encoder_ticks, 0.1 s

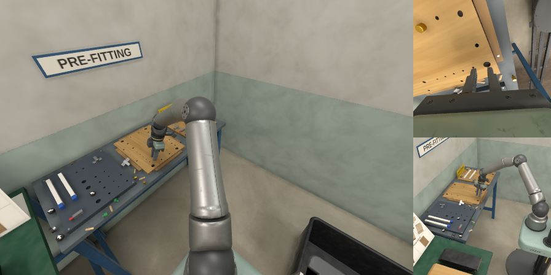R joints 48 47 32 87 -4 52 -94, 588 -197 46, 12 32 -94, -95 31 -2, 21. Torso joints 471. Base. Camera -14 84 673, 49 -60 -63, -78 -63 0
2600,2582,2417,3038,2006,2645,973,21,471,0,0,2048

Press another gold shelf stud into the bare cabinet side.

2529,2499,2383,3170,1968,2568,1059,21,471,0,0,2048
